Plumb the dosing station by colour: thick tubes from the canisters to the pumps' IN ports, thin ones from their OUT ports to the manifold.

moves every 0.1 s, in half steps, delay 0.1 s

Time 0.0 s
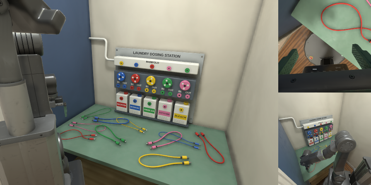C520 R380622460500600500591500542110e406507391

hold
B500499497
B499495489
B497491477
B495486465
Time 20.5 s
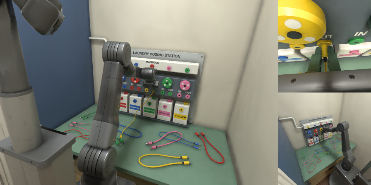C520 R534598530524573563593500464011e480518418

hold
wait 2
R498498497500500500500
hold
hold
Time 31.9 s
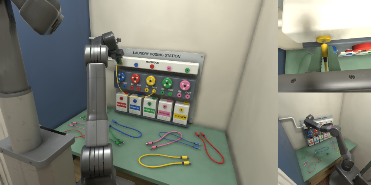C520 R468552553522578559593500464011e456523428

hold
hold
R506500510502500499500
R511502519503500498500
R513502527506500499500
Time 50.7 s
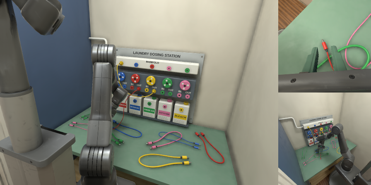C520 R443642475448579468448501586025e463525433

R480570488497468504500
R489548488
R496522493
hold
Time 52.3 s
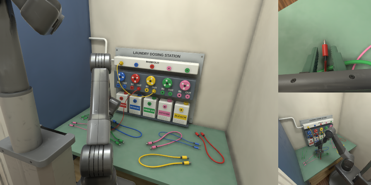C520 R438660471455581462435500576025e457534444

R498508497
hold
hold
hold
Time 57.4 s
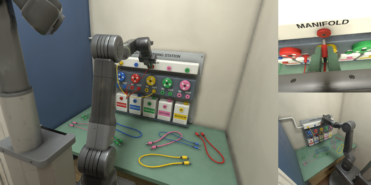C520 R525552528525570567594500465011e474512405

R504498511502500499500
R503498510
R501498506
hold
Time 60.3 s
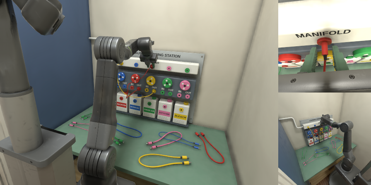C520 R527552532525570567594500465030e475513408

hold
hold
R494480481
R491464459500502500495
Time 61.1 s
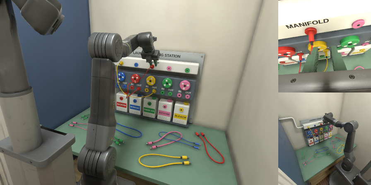C520 R534547514533571562588501453025e473510395

R586562429493534504500
R583572436495534503500
R581578439495532503500
R577584441495532503500
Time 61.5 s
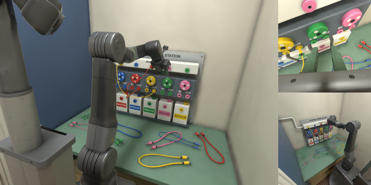C520 R552562500544575550574500433025e476510394

R575588442495534503500
R571588442497536504500
R569590443497536504500
R567592444497534504500
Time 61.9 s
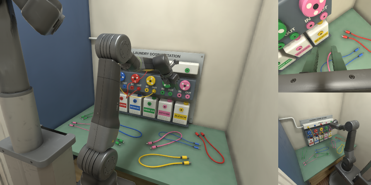C520 R568582487553577535554501416025e482511399

R567594447497536504500
R565596448497538504500
R562598452498542501500
R559602454498548501500
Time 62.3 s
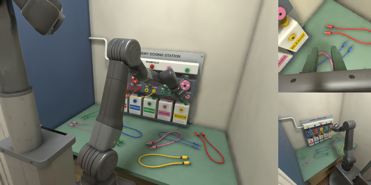C520 R583604476558579517528500404025e492516408

R551606460499552498500
R546610463500556496500
R541612466500558491500
R538612470499556489500
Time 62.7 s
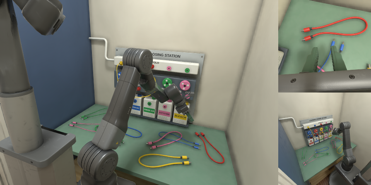C520 R594628468562578491487499401025e505527423

R533610473500546491500
R530604476500534491500
R523578483500518496500
R513550490
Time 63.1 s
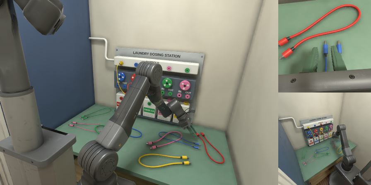C520 R601650463562574474462499408025e518543435

R504522495
R499508498500500500500
hold
hold
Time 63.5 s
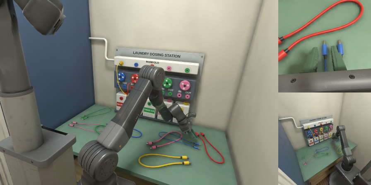C520 R602654463561574474461500408025e519545436

hold
hold
R498496501
R497496502
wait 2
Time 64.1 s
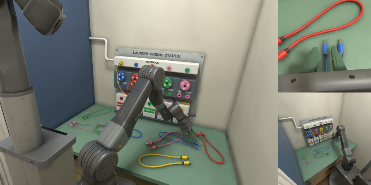C520 R602653463561574474461500408025e519545436

hold
R504508495501500502500
R510520492502500503500
R510532494502502503500
R509534495
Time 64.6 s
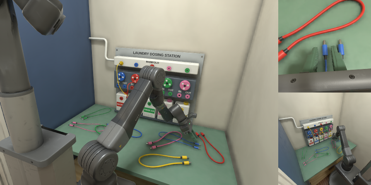C520 R603656463560576474461500408025e522547436

R504528495503500501500
R503518496503500501475
R501506497500500500500
hold
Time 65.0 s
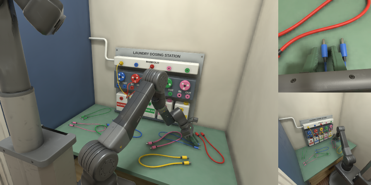C520 R605662462559577475460500408021e524550437

R497498499
hold
hold
R497472499
R497444499
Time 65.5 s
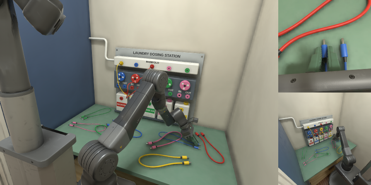C520 R605662462559576474460500408011e523549437

R495410496500496500500
R493390492499492498500
R489376488499490498500
R488374486499490498500
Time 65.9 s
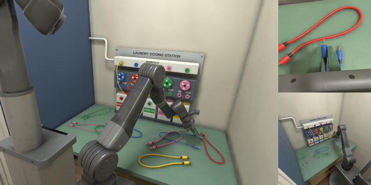C520 R604642461561576477464500407011e515535428

R488376486500488500500
R488376486499486498500
R487374484499486498500
R485376485499486498500
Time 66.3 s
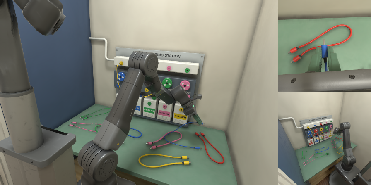C520 R601614458563575483474500403011e503523415

R487376484501486497500
R487376484501486497500
R487374484499484498500
R487374484499484498500
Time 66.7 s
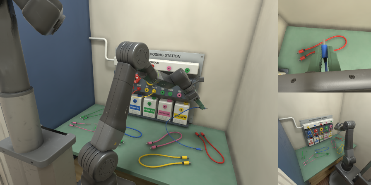C520 R599587455566575490485500401011e493515403

R487376484501486497500
R485376485500486496500
R485376485498484497500
R485376485499484498500
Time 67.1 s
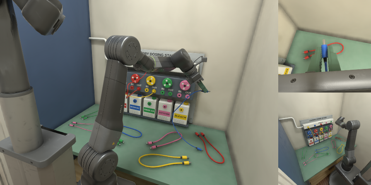C520 R596560452568573498497500400011e485511394

R484376484501486497500
R483376486501486497500
R480376488499484498500
R473382492499482498500
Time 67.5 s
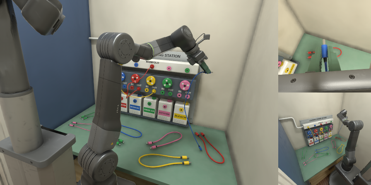C520 R593533449569572506509500400011e482509389

R448406506502478499500
R422438520502476499500
R403482535501476497500
R395522547500476500500
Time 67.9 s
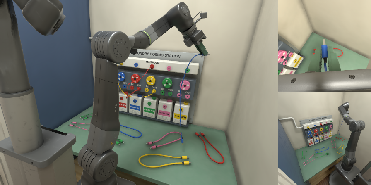C520 R580516452568571518525500403011e475508384

R394542552501476502500
R394546552499478503500
R395550549499478503500
R396552551501478502500
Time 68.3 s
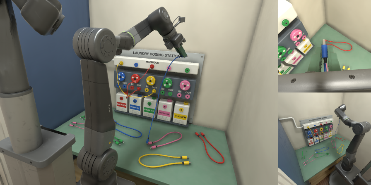C520 R557524463564572529541500409011e467507374

R396552551501478502500
R396552551499478503500
R395552549499478503500
R395554547499478503500
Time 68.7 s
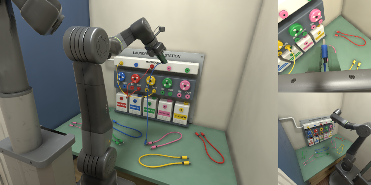C520 R534536474558572538556500417011e466507368

R395556542501478502500
R395558538501478502500
R393562530499476503500
R394564522499476503500
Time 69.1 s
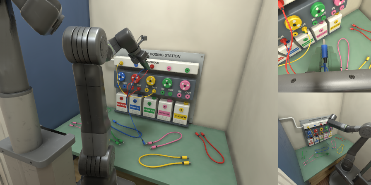C520 R511548483550572547568500427011e467507365

R393566518499478503500
R393568518499478503500
R395570521498476501500
R397572525498476501500
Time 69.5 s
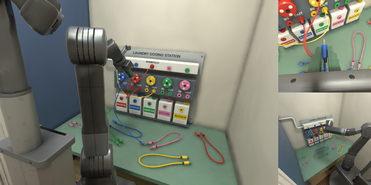C520 R488562487541573555580500440011e468507365

R403574535499476503500
R409574546499476503500
R416574558498476501500
R428572572501478502500
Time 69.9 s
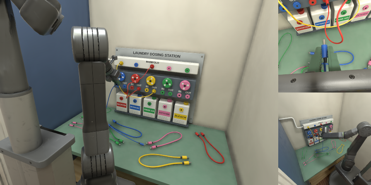C520 R467578495531574560589500455011e465507377

R461564590501484502500
R495554603501490502500
R524546610500494500500
R540540613
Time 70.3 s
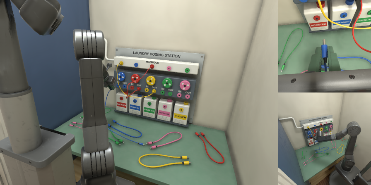C520 R460591515524574563594500465011e459511399

R545536610
R543532602
R535520579
R525510553
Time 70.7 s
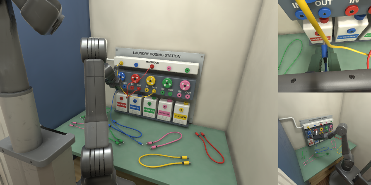C520 R469598538523574563594500465011e458518419

R514502524
R506500506
hold
hold
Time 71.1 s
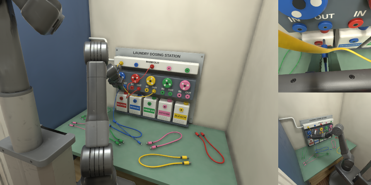C520 R471599543524574563594500465011e458519422

hold
hold
R503498496
R504498495
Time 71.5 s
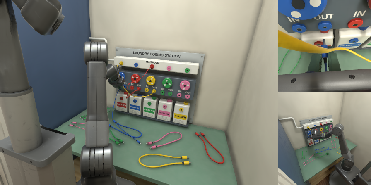C520 R471599543524574563594500465011e458519422

hold
hold
hold
R507496508503500501500
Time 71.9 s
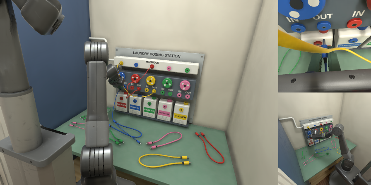C520 R471599543524574563594500465011e458519422

R511496517504500500500
R513496520506500499500
R512496521
R510496517
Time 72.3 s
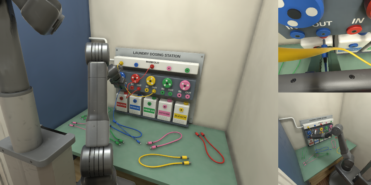C520 R474599547524572566594501465011e459521425

R508496514502500499500
R506496510
R505498509
R506496506
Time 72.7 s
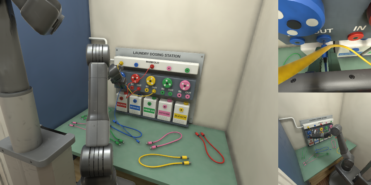C520 R475599550524572566594501465011e459522427

R505498504
hold
hold
R508498514503502498500
R511498524
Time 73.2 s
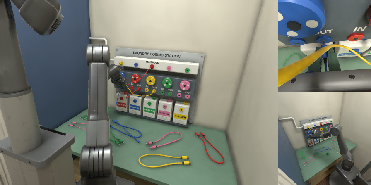C520 R475599550524572566594500465011e459522428

R514498529506500499500
R517498534
R517498534
R514498529
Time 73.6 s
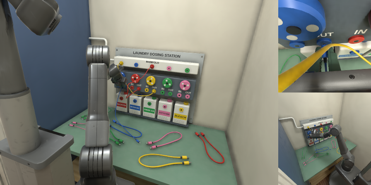C520 R475599552524572565594500465011e459524430

R506498510506500499500
R501498497502500499500
R501498493
R501498490502500499519
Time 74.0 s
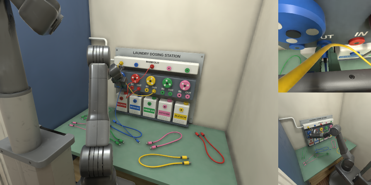C520 R476599553524571566594500465011e459523429

R501498490
hold
hold
hold
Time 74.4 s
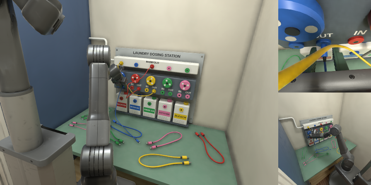C520 R476599552524571566594500465030e459522428

hold
hold
R494480481
R488462461500500500495
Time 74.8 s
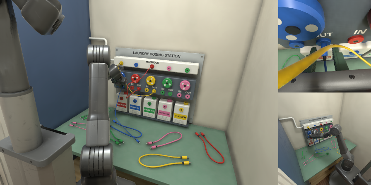C520 R475598550524571566594500465030e459522426

R482452446
R479456438
R477458433
R476458431
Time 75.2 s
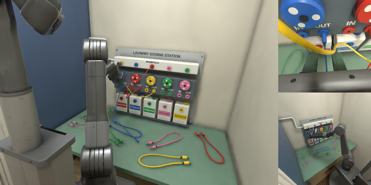C520 R470588538525571566594500465025e459515413

R476458431
R477458430
R476460431
R476460431
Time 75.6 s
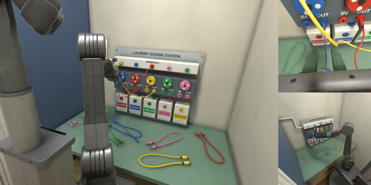C520 R465579523524571566594500465025e460510397

R476460431
R477462430498502501500
R486476430498510501500
R497498429497522502500
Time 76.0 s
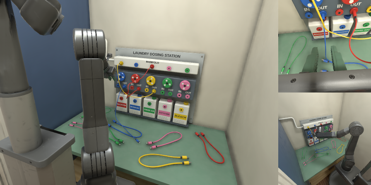C520 R460572508526571565592501462025e463508383

R517534427495544503500
R536568425493562504500
R547590428493572504500
R551598431494576506500
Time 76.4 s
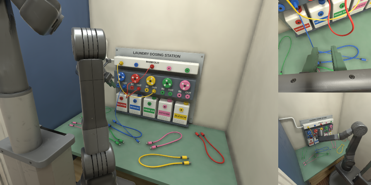C520 R466584492548575546569501428025e462508383

R553602434496578505500
R553602434497576504500
R553600434499576503500
R553600434499574503500
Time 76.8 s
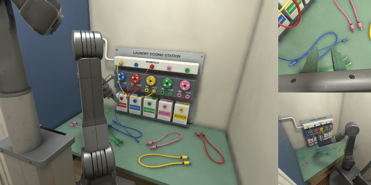C520 R477607477563577512518501402025e457510397

R551602435498574501500
R548600434498574501500
R547600437501574502500
R550600438501574502500
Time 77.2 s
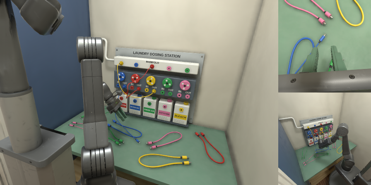C520 R488629463559577476463500407025e456516415

R551602444501574502500
R554598461501570502500
R552578508500552500500
R549552551500530500500
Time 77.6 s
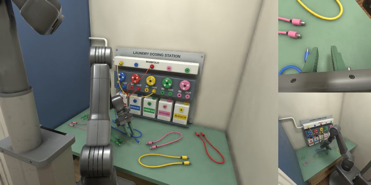C520 R500650457540578451423500437025e464528436

R536526560500514500500
R521510546
R509502525
hold
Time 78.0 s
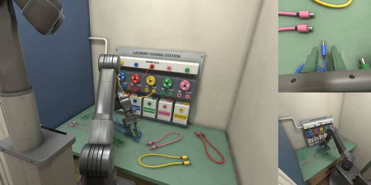C520 R505654467536578448419499442025e468534445

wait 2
R499498498
hold
R497498499
hold
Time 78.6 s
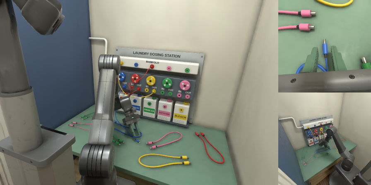C520 R505654467537578449419500441025e468534445

hold
hold
R505510493503500501500
R508522486
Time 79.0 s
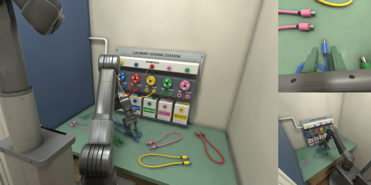C520 R505654467537578449419500441025e468534445

R508530486
R506534490
R505528493
R503518494502500499475
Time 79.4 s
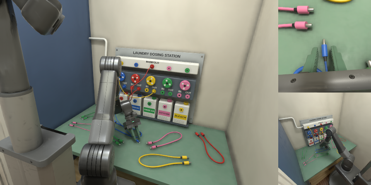C520 R507661465536578449419500441025e469538448

R503508496
R501502497
hold
hold
